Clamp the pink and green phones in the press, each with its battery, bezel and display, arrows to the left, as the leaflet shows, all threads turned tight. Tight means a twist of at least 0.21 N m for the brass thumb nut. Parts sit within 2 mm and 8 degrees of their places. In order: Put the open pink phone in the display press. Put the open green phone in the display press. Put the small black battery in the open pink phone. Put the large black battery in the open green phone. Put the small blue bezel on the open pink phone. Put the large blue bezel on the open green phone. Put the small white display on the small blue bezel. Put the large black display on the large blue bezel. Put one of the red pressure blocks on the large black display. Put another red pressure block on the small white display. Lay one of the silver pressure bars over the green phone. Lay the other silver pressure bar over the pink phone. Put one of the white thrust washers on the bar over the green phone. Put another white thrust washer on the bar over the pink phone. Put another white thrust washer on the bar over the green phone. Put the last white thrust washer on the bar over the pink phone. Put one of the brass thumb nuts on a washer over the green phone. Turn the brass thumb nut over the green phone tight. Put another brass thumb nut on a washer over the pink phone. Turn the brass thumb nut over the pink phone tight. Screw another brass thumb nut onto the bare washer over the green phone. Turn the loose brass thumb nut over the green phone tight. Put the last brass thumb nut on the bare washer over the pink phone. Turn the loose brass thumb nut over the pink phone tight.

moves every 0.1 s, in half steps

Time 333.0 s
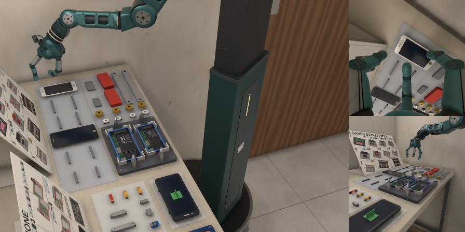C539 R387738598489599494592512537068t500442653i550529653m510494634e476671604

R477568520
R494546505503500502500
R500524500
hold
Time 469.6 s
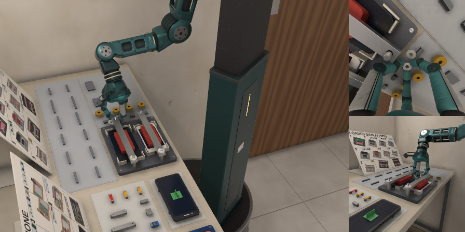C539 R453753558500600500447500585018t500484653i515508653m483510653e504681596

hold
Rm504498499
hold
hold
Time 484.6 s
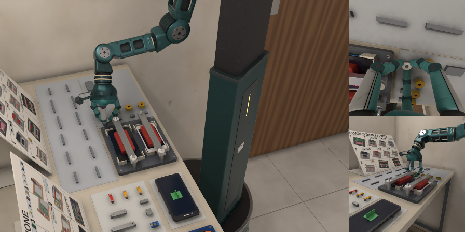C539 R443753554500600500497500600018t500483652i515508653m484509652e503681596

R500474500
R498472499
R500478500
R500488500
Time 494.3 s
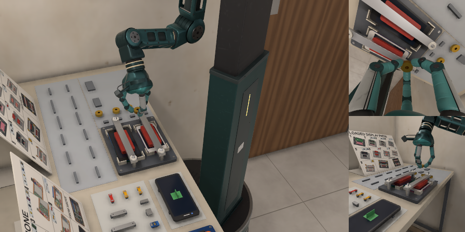C539 R473731538500600501455499589021t500481652i517510652m484509652e516683599

R497502375498462499500
R495514376498462499500
R497524378498462499500
R496524382497462500500
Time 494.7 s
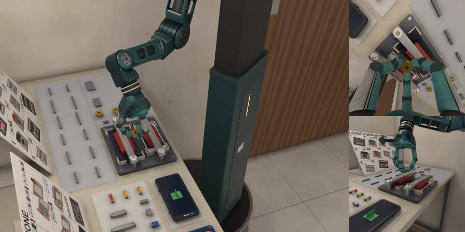C539 R473734512500600501432499573021t500481652i517510652m484509652e502678580

R496516392497466500500
R496508422497476500500
R498502456498486499500
R500500483
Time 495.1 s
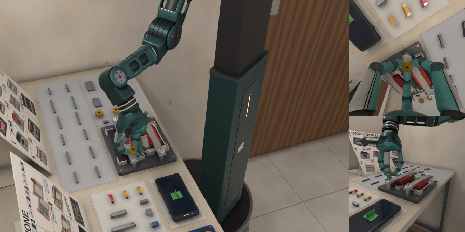C539 R472736498500600501421499562021t500481652i517510652m484509652e494670564

hold
R499500502497500500500
Ri488492494m512492494
Ri488492494m512492494
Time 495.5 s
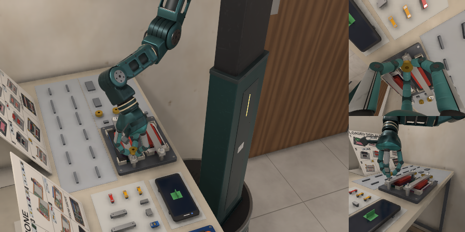C539 R472736498500600500421500562021t500481652i517510652m484509652e494669563

Ri488492494m512492494
Ri488492494m512492494
Ri488492494m512492494
Ri488492494m512492494
Ri489492494m512492494
Ri489492494m512492494
R500504500i489492494m512492494
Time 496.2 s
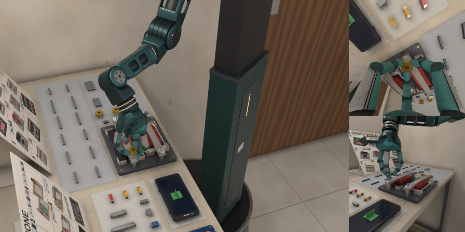C539 R472736498500600500421500562021t500481652i517510652m484510652e494669564

R500510500i489491494m512492494
R500514500i489491494m512492494
R500516500500502500500i489491494m512492494
R500510500500510500500i489491494m512492494
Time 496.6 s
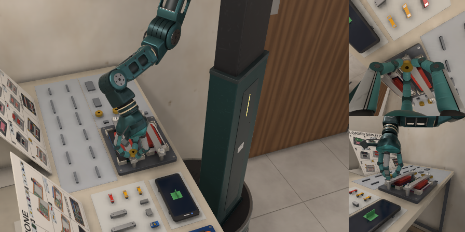C539 R472739498500600500422500562021t500481652i517510652m484510652e494669563

R500504500500524500500i489491494m512492493
R499500502500556500500i489491494m512492494
R499500502500584500500i489491494m512492494
R499500502500600500500i489491494m512492494
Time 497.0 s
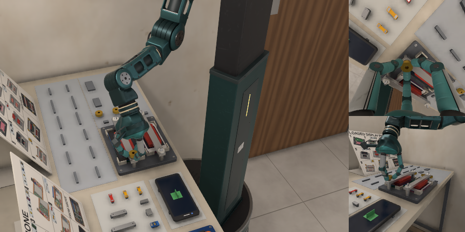C539 R472739498500600500450500587021t500481652i517510652m484509652e498673568

R499500502499600502500i489491494m512492494
R500500500499582502500i489491494m512491494
R500498500499560502500i489491494m512491493
R500498500499534502500i489491494m512491493
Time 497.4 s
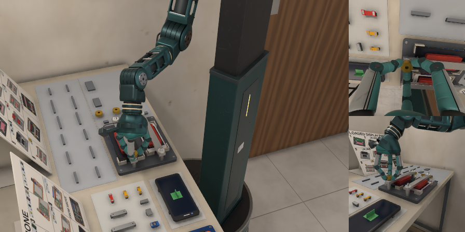C539 R472739498500600500509500600021t500481652i517510652m484509652e504677574

Ri489491494m512491493
Ri489491494m512491493
Ri489491494m512491493
Rt500509496i492493496m509493495
R499500502t500503499i497498499m503498499
R499500502501500498500t500499500i501500500m499500500
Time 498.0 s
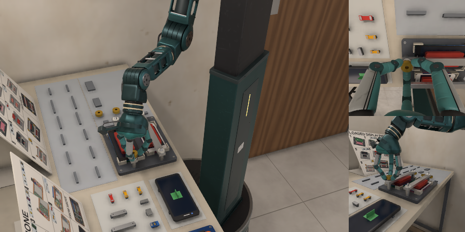C539 R472739497500600499514501599022t500481652i517510652m483510652e505677574

Rt500499500
Rt500498500i501501500m499501500
Rt500498500i502501500m498501500
Rt500494500i505503500m495503500
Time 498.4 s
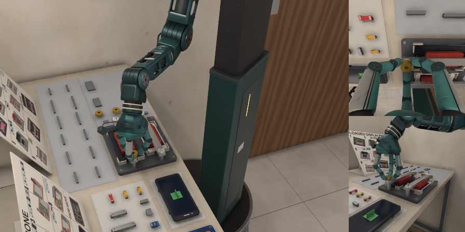C539 R472739498500600500514500599028t500478653i519511652m481511653e505677574

Rt500491500i507504500m492504500
hold
hold
hold
hold
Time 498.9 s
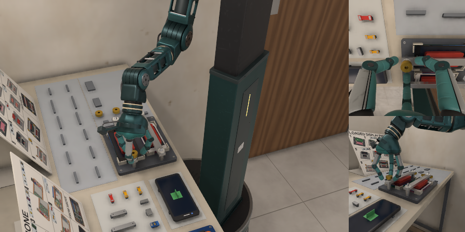C539 R472739498500600500514500599044t500469653i526515652m474515653e505677574

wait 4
R501500506
R504500531
R501500548
R471500516500496500500
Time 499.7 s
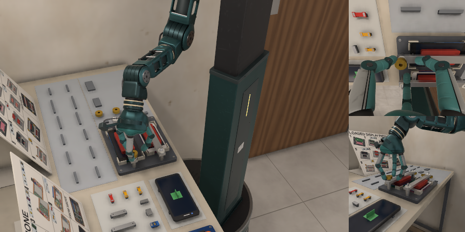C539 R472739502500600499514501599048t500463654i526515652m474515653e506679578

R448502473502494501500t500508498
R480500437502494501500t500509498
R533500430500492500500t500502499
R567496468497492500500m505497499
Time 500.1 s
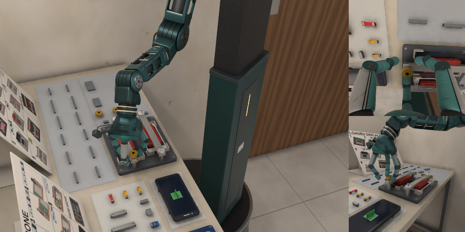C539 R470739493500600500509500600046t500471652i526515652m469518654e502674569

R570500530500494500500t500499500
R521500571500494500500
R471502576500494497500
R432498521498492499500
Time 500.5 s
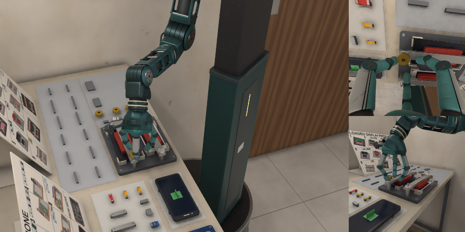C539 R475739503501600499504501600048t500465653i527516653m474515653e507679579

R426504465502492501500
R476504432503494500500t500511498
R536500432500494500500t500503500
R571494479496494502500
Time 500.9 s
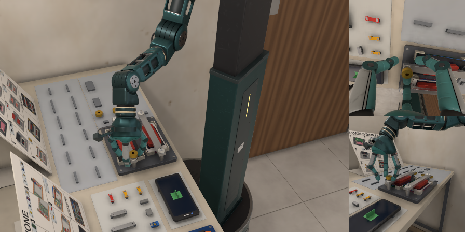C539 R470740493501600500498500600047t500471652i526515652m469518654e501674568

R568498539499494502500t500499500m507496498
R516500572500494500500m502499499
R463502570501494498500
R429500511500492500500m499500500
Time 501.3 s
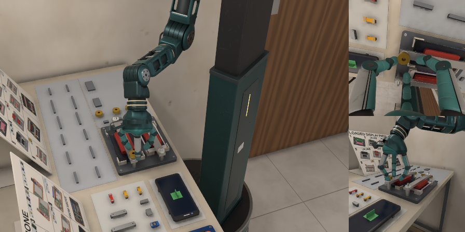C539 R475739503500600499493501600047t500465653i527516653m475515652e505678578

R428504456502492501500
R483504432503494500500t500510498
R546500439500494500500t500503499
R575494487497494500500t500501500
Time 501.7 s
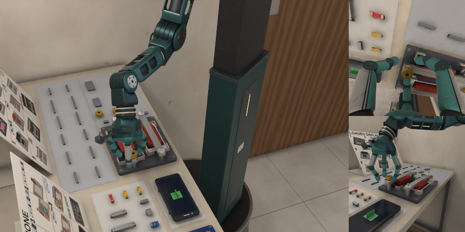C539 R470740493501600501487500599047t500471652i526515652m469518653e500673567

R562498547499494502500t500499500m507496499
R507500573500494500500m502499500
R456502565500494497500
R428500503498492499500
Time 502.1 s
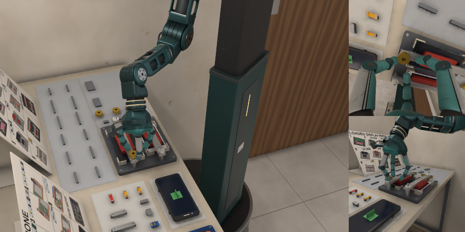C539 R474739503501600499482501598047t500465653i527516653m474515652e504678577

R434504448502492501500
R490504430503494500500t500510498
R552500444502494501500t500503500
R575496497496494502500
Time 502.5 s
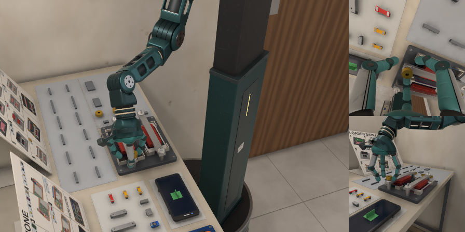C539 R471740492501600501476499597047t500471652i526515652m468518654e499672566

R559498554499494502500t500499500m507496498
R499500574500494500500t500499500m502499499
R448502559501494498500
R428500496501492498500
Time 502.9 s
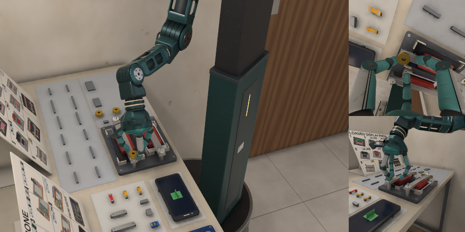C539 R474739503500600500471501596047t500465653i527516653m474515652e503677576

R442502441502492501500
R499502429500494500500t500510498
R559500452500494500500t500503499
R575496507497494500500
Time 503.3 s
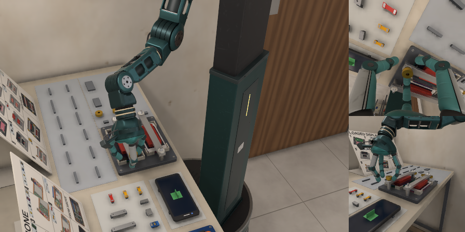C539 R472740492501600501465500594047t500471652i526515652m469518653e498672565

R554498555499494502500t500499500m507496499
R504500545m502499500
R466504512
R462500491i493496498
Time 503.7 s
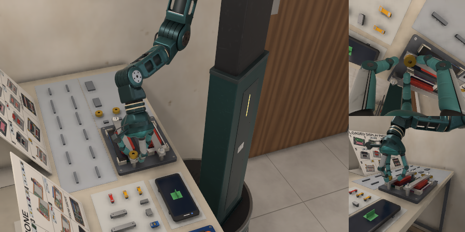C539 R474739499500600500463500593044t500470652i528516653m474515652e501675571

R483502492i498499499
Rm499500500
R503498500i501500500
hold
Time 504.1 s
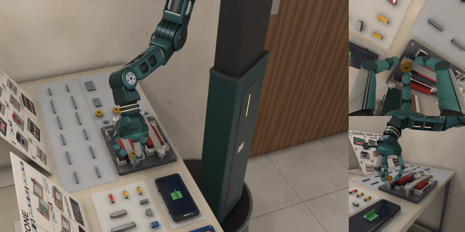C539 R472740498500600500463500593043t500470652i526515652m474515652e500674570

hold
hold
R499500502
hold
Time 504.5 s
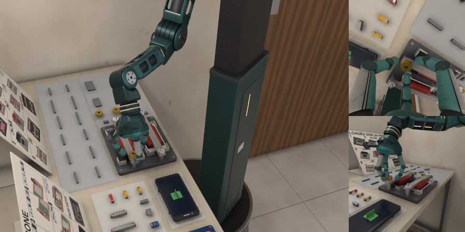C539 R472739498500600500463500593043t500470652i526515652m474515652e500674570

hold
R490500530
R476500545
R467500500500496500500i500500501
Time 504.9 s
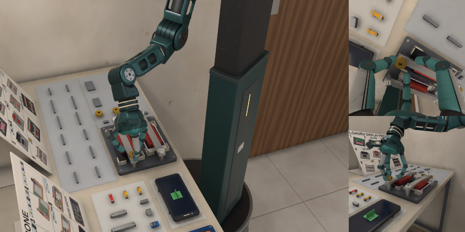C539 R470739502500600499463501593049t500462654i526515652m474515652e500676574

R468504449502494501500t500509498
R511502436502494501500t500510498
R562500457500494500500t500503500
R574496508498494499500t500500501
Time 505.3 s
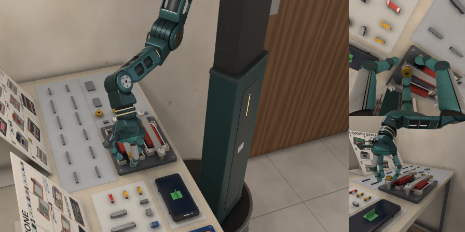C539 R472740493500600500458500591046t500471652i526515653m470518653e498671565

R546498562499494502500m505497499
R486500572500494500500t500499500m502499500
R440504550501494498500i493496498
R429498481498494499500
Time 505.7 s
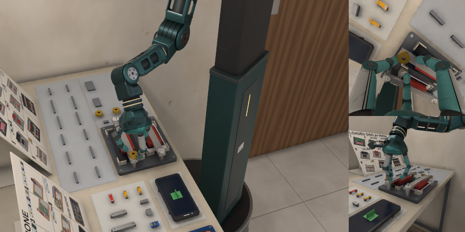C539 R473739504501600500454500589047t500466653i527516653m474515652e500676574

R450500430502494501500
R505502426502496501500t500510498
R564502461500496500500t500503499i501500500
R576498519497494500500
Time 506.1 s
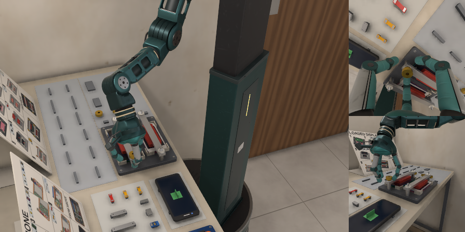C539 R472740493501600501450500587047t500470652i526515652m469518654e497671564

R541496568499494502500t500499500m506496498
R480500570500494500500m502499499
R434504541501494498500i492496498
R431502475500494500500m499500500
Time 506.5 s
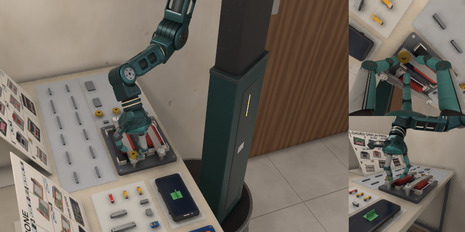C539 R472739504501600500446500584047t500466653i527516653m474515652e499675572

R458502426502496501500i499499500
R515500431502496501500t500510498
R568500469500494500500t500503499
R572498527497494500500t500501500m506496499
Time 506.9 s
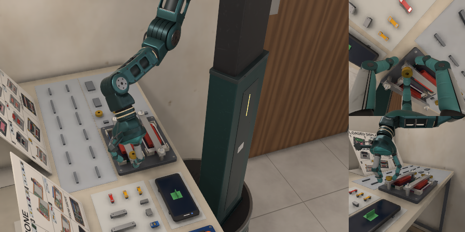C539 R473740493501600501442500581047t500470652i526515653m469518653e496670563

R536496572499494502500m507496499
R474500568500494500500m502499500
R432504534501494498500i493496498
R433500469498494499500
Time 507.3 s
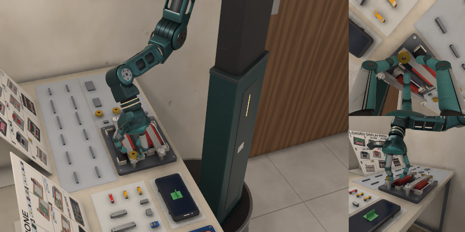C539 R472740504501600500438500578046t500467653i527516653m474515652e497674571

R465502424499496502500
R521500433502496501500t500510498
R572500477502494501500t500503499
R570498533497494500500t500501500
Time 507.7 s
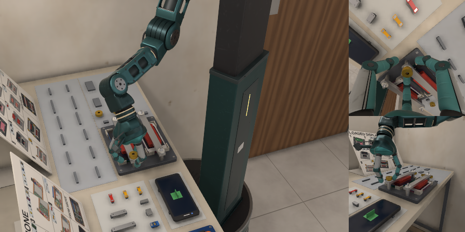C539 R473740493500600501434500575047t500471652i526515652m469518654e496669562

R529498574499494502500t500499500m506497498
R466500565500494500500m502499499
R427504527502494497500i492495498
R435500463501494498500
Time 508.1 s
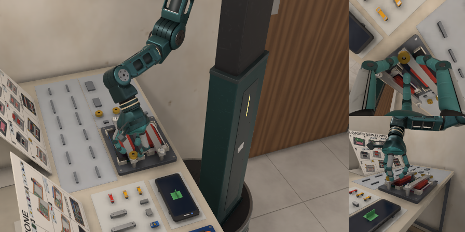C539 R471740504501600500431501572046t500466653i527516652m474515652e496672569

R472500421499496502500i499499500
R527500435500496503500t500510498
R575502484502494501500t500503499
R567498538497494500500t500501500
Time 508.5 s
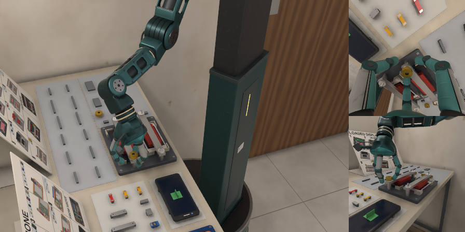C539 R474740493500600501427500569046t500470652i526515652m470518653e495668561

R522496577497496500500t500499500m505497499
R461500561500496500500m501499500
R426506525502494497500
R440500457501494498500
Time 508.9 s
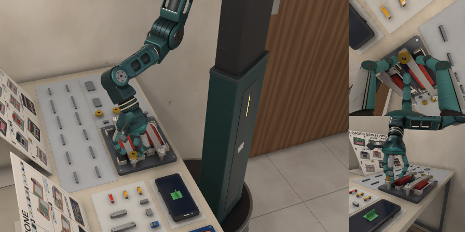C539 R470740503501600500424501565046t500467653i527516653m474515652e494671567

R480500417500494503500
R529498432499496504500t500510499
R572502487500496500500t500503500
R549500522
